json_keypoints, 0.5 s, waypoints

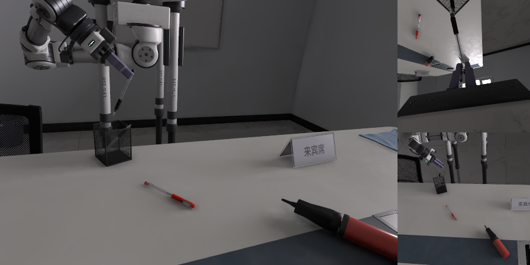R 594 -102 258, 10 72 -68, -99 13 -1, 7. Camera 1308 -176 372, -86 35 -36, 35 93 8
{"arm": {"points": [582.7, -188.7, 339.7, 608.1, -103.6, 257.9, 580.8, -100.1, 257.7]}}

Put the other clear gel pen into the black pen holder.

{"arm": {"points": [550.6, -210.8, 317.1, 577.0, -111.4, 254.5, 557.1, -108.1, 254.5]}}
